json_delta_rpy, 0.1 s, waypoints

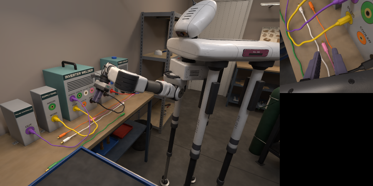R 708 -120 133, 45 33 -83, 58 -81 -1, 25. Base. Camera 610 783 558, -19 -90 -39, -98 19 3

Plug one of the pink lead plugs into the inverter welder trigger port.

{"arm": {"position": {"x": 2.7, "y": 7.8, "z": -59.3}, "rotation": {"roll": 0.5, "pitch": -0.2, "yaw": 13.9}}, "base": {"forward": 0.4, "left": -0.4, "turn_left": 0.0}}
